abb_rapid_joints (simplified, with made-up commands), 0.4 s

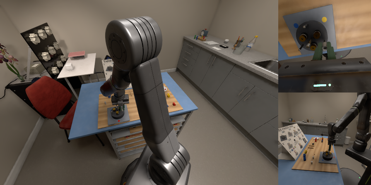R joints -76 33 101 0 46 35, 225 389 90, 0 0 -100, 64 -77 0, 12. Torso joints 469. Base. Head 31 43. Camera -99 45 675, 62 38 -68, 52 -85 0
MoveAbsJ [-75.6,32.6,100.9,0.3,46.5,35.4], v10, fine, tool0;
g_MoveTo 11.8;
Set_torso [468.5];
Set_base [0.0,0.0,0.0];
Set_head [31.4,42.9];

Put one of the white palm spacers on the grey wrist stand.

MoveAbsJ [-75.7,33.8,101.2,0.3,45.0,35.4], v30, fine, tool0;
g_MoveTo 0.0;
Set_base [-0.1,0.1,0.0];
